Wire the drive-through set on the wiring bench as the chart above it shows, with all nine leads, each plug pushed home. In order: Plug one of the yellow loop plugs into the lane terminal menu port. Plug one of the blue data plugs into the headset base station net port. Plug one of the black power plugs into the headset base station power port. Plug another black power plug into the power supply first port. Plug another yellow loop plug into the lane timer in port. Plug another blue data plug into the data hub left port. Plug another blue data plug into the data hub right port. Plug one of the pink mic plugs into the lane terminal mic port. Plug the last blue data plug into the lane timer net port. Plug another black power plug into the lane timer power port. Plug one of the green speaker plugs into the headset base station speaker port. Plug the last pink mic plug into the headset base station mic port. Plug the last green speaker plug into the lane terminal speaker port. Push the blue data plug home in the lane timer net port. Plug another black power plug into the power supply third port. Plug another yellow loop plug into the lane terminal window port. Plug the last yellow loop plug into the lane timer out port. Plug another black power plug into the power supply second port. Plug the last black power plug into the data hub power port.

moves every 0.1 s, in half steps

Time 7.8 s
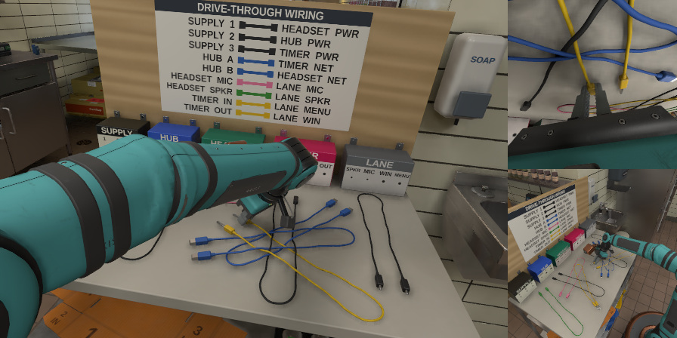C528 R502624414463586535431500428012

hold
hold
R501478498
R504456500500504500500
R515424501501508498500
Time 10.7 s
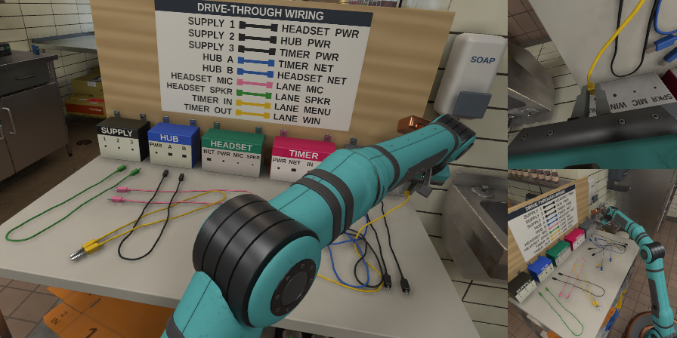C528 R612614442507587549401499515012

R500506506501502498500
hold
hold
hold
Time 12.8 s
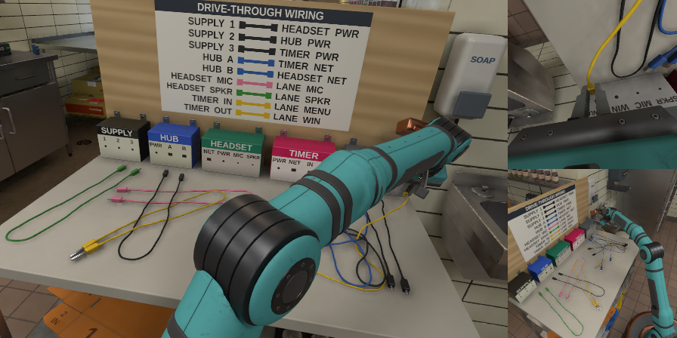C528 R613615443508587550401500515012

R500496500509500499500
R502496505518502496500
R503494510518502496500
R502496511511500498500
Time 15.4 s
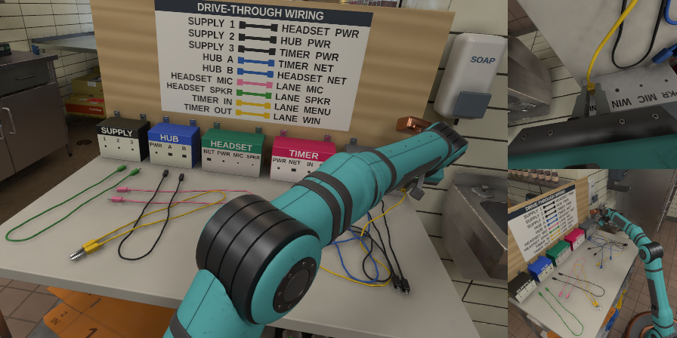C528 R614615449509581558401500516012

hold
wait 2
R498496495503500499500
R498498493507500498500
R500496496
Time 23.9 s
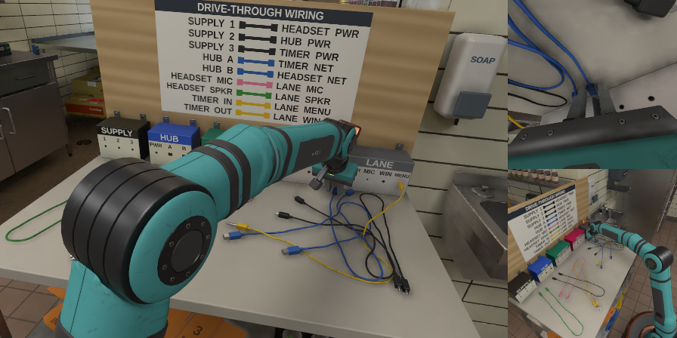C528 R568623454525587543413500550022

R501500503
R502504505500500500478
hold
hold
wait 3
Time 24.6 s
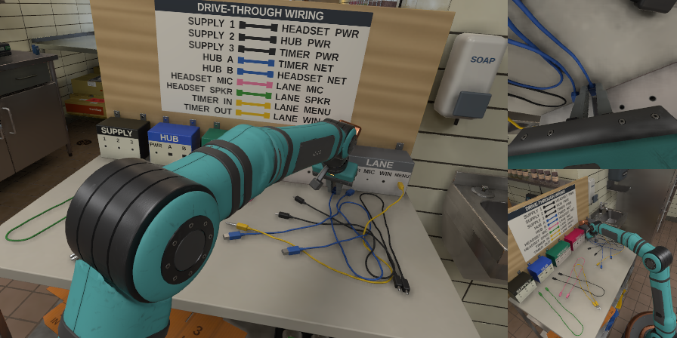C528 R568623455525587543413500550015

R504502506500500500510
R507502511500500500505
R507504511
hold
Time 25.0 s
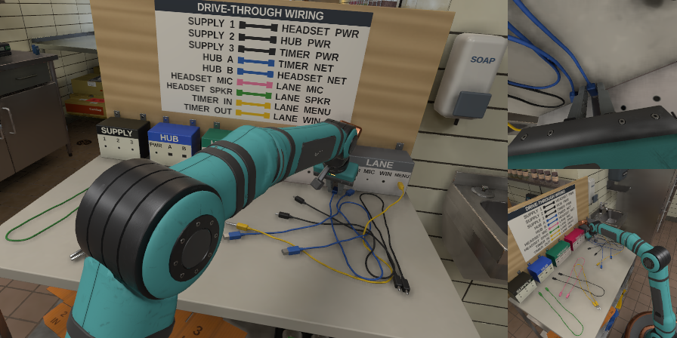C528 R569624456525587543413500550020

hold
hold
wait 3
R499496497500500500480
R498496499
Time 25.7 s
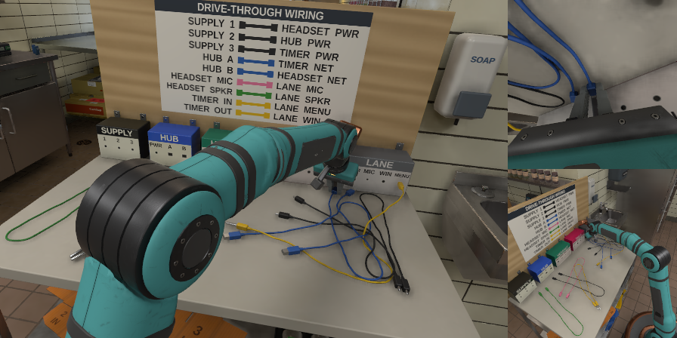C528 R569624456525587543413500550015

hold
hold
hold
hold
R488494481
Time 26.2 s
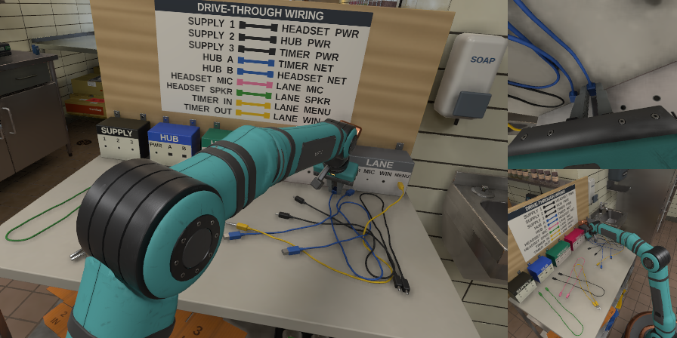C528 R569624457525587543413500550015

R479486464
R470458455
R465428461500498500500
R453404476500494500500
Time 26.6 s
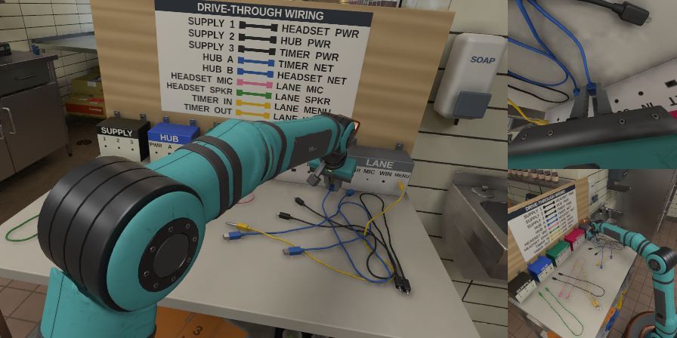C528 R564616450525587543413500549015

R441400493500492500500
R415424504500490500500
R391454510500490500500
R375480513500488500500
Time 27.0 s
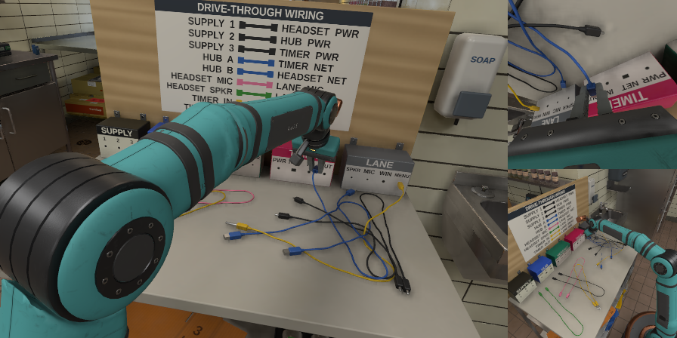C528 R548604451523587545410501544015

R371490513501488503500
R371496513501486503500
R369498513499486502500
R369498513500486500500
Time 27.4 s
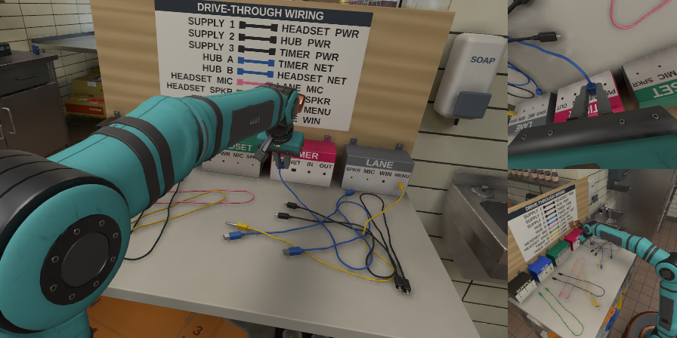C528 R525604454518587546407500536015

R369496513500488500500
R372496512502488501500
R371496513501486503500
R371498513499486502500
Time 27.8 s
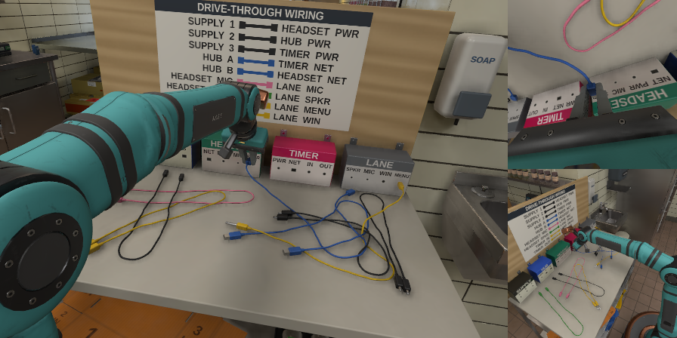C528 R501604456515587548404500529015

R369498513499486502500
R370502515500488500500
R376508522502488501500
R399528537500488500500
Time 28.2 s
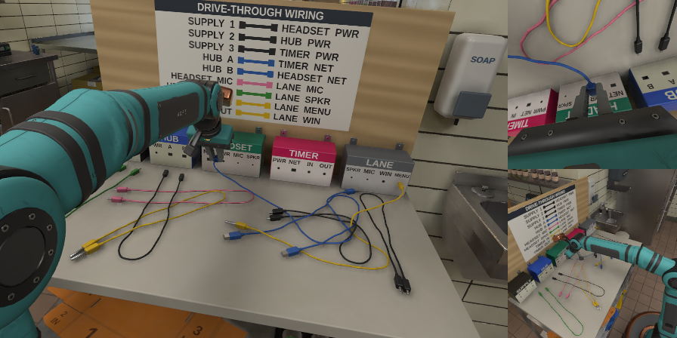C528 R479605460511587549402501521015

R426546549499488502500
R461552552
R487542540501494503500
R499522521502498501500
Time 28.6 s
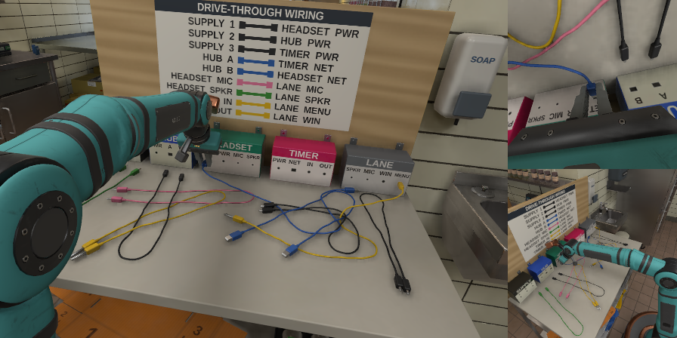C528 R472614469508587549401500516015

hold
R498498499
hold
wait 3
R499498502
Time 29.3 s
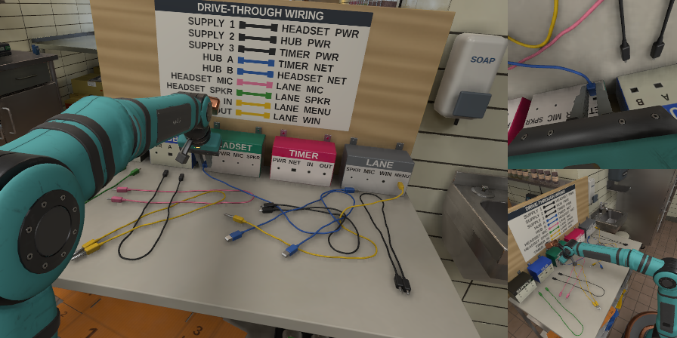C528 R472615469508587549401500516015

R499498508
R500498511
R500498511
R500496511
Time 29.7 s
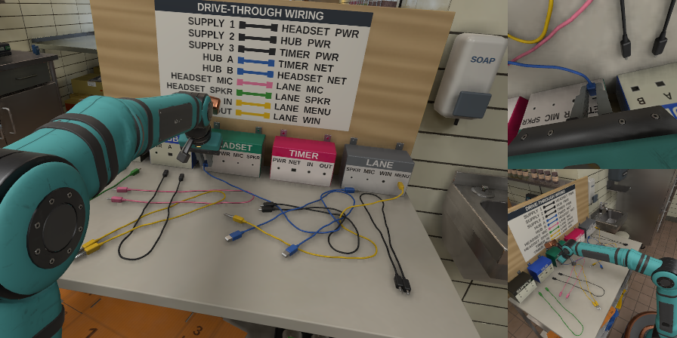C528 R472615471508587549401500516015

R500496511
R502496511
R502498511
R501498513
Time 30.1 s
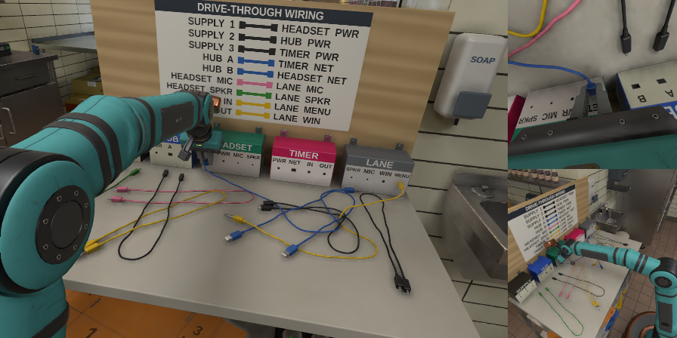C528 R472615473508587549401500516015

R501498513
R503498516503500499500
R504498518
R503498520
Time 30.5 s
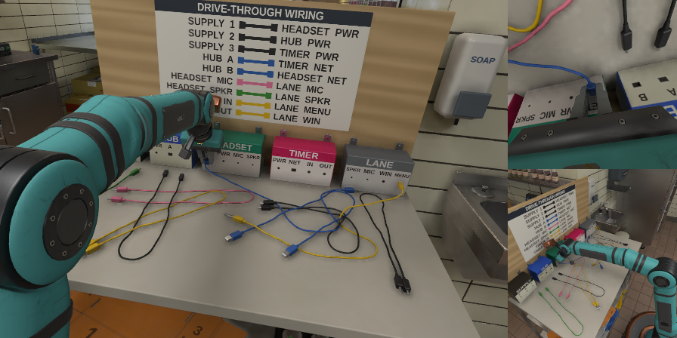C528 R473615475508587548401500516015

R504498518
R500498500500500500500
R500498500504500500500
hold
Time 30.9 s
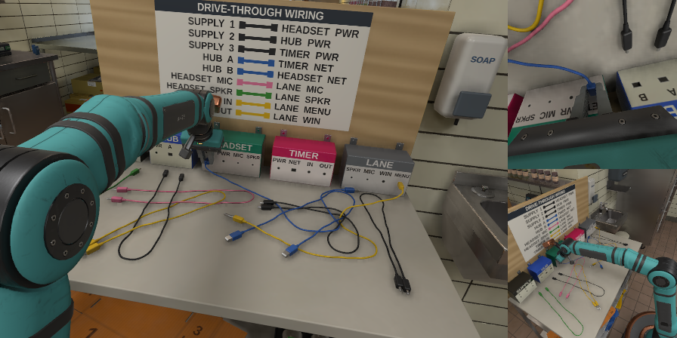C528 R473615475508587548401500516015

R500498500
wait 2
R501498498
R500498496
hold
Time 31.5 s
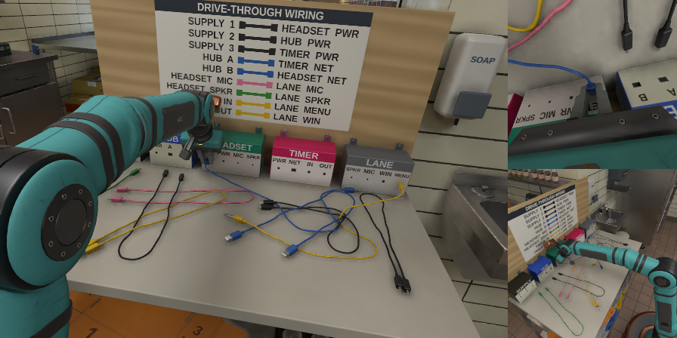C528 R473615475508587549401500516015

hold
hold
R500498496500500500511
R500494496
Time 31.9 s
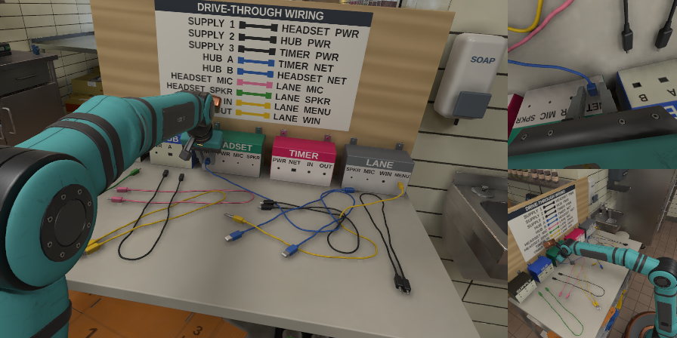C528 R473615474508587549401500516026

R498478489
R491458479
R470438465500492500500
R447436454500484500500
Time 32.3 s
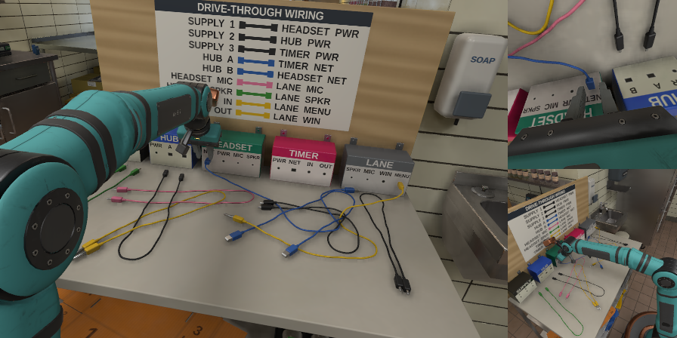C528 R470608470506587550401500513026

R424474457500478500500
R415520466500476500500
R427546477500482500500
R450544485
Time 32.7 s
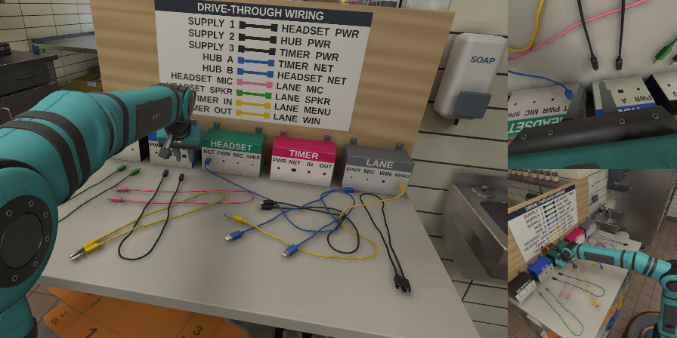C528 R456611465500587550400500500026

R476526491
hold
hold
hold
R499510497
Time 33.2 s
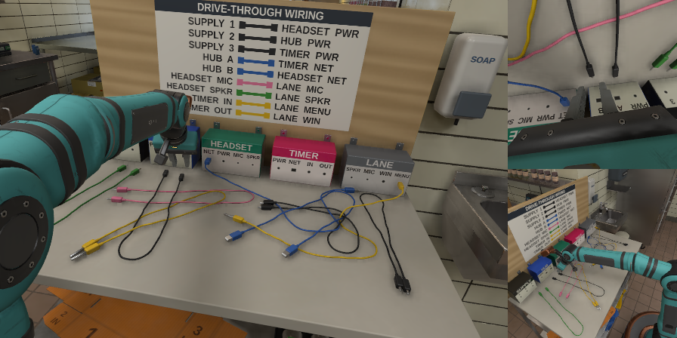C528 R454613464500587550400500500026

R499524497
R499538497500498500500
R499544497500498500497
R499542497
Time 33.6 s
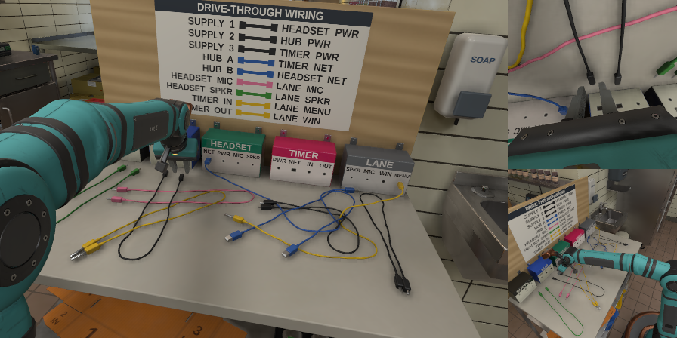C528 R454619464500587550400500499023

R499532497
R499518497
hold
hold
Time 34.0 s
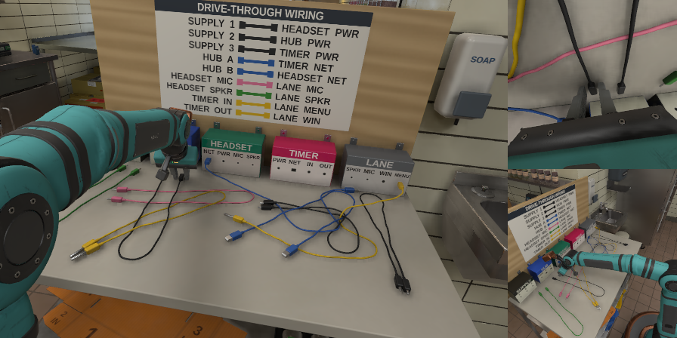C528 R454624464500587550400500499023

R499498497500500500477
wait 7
R498498499
hold
hold
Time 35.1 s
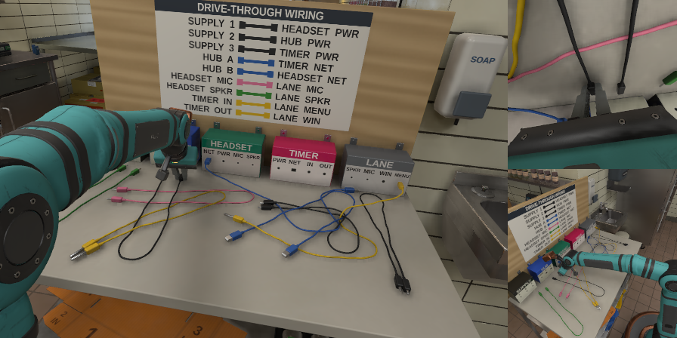C528 R454624464500587550400500499012

R503480499
R505458498
R515428495500502500500
R524410492501504498500
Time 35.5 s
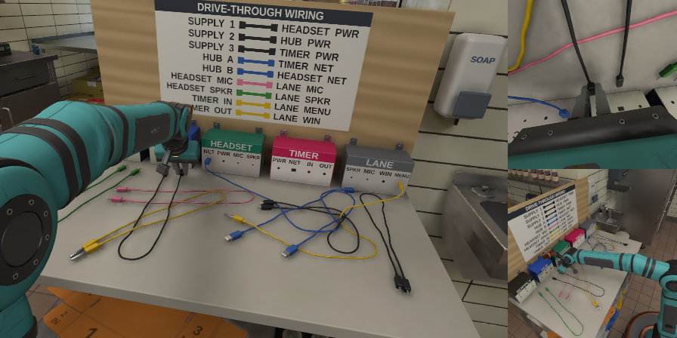C528 R455618464500587550400500499012

R552410487501508498500
R578426485500512500500
R602460485500518500500
R610490492500520500500
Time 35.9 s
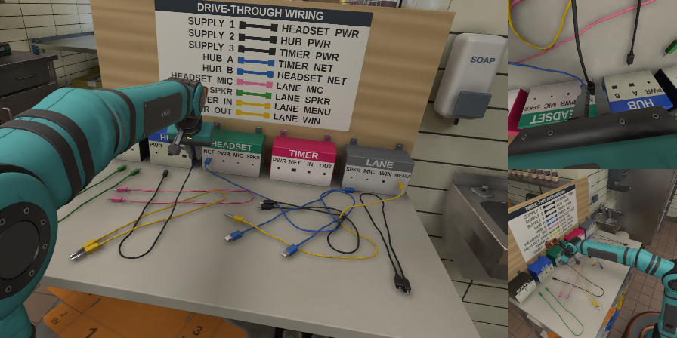C528 R468605462503587550400500506012

R595526510501518498500
R572548529501512498500
R542552537501508498500
R520540533
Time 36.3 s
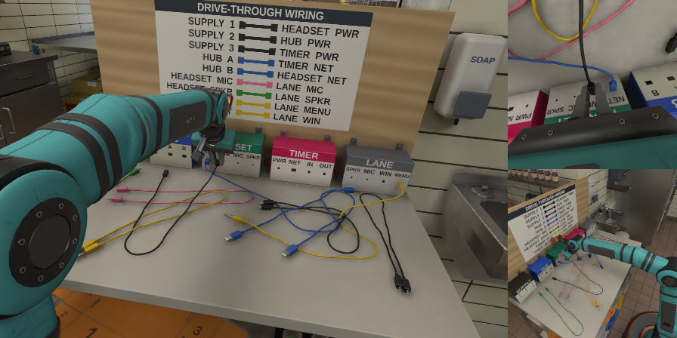C528 R482612466508587549401500515012

R506520517
hold
R498498499
hold
hold
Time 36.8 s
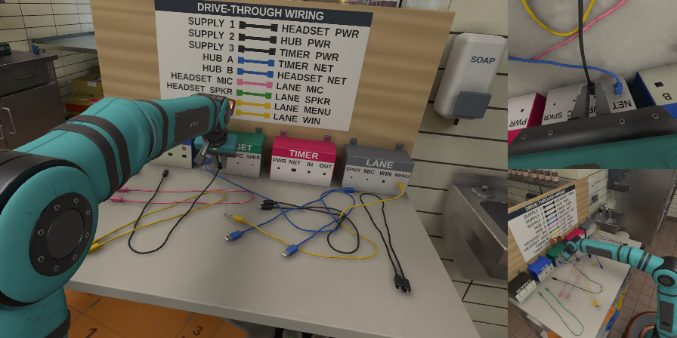C528 R483615469508586550401500516012

R497496501
R498496506
R499496508
R500496511
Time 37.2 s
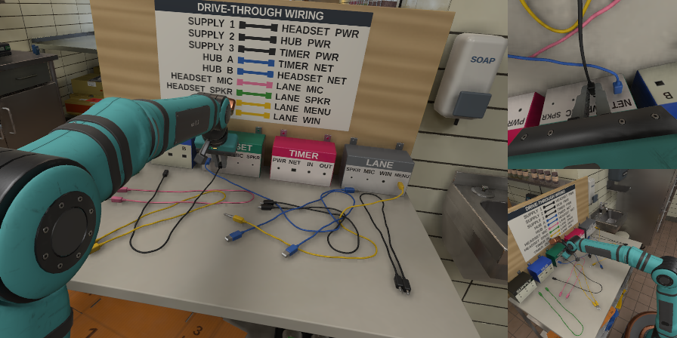C528 R483615470508587549401500516012

R500496511
R500496511
R500496511500500500500
R500498513
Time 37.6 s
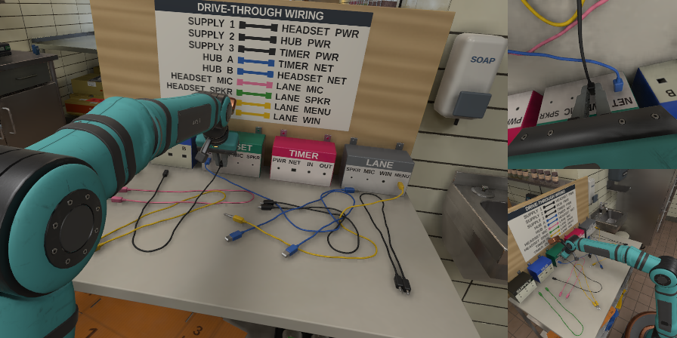C528 R484615472508587549401500516012

R501498513
R501498515
R500498517
R500498517
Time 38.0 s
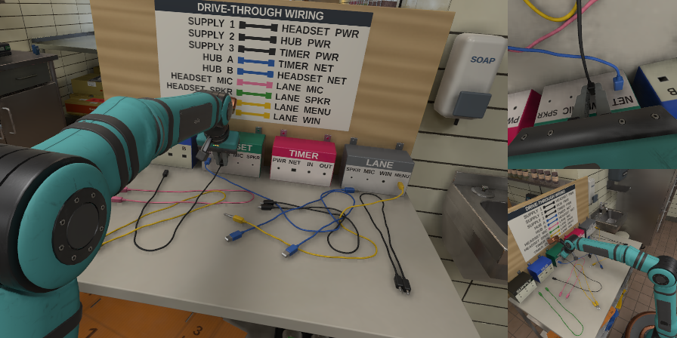C528 R484615473508587548401500516012

R500498522
R498498499503500499500
R498498499504500500500
hold
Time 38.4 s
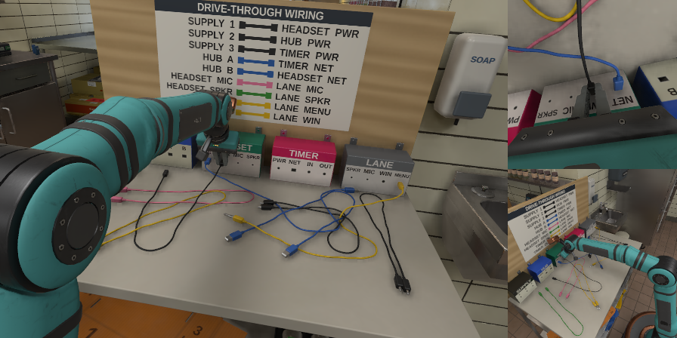C528 R484615473508587548401500516012

hold
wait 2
R496498499
R497498497
hold
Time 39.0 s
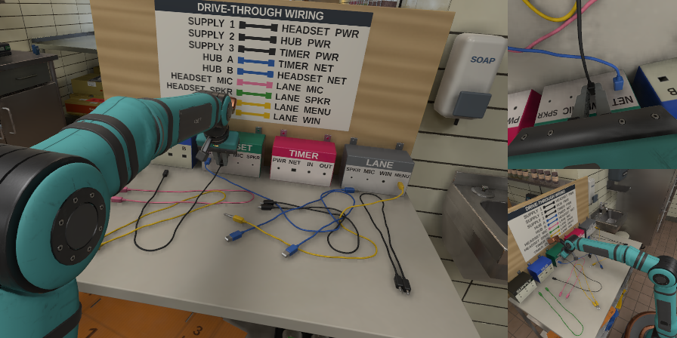C528 R484615473508587549401500516012

hold
R498498495502500501511
hold
hold
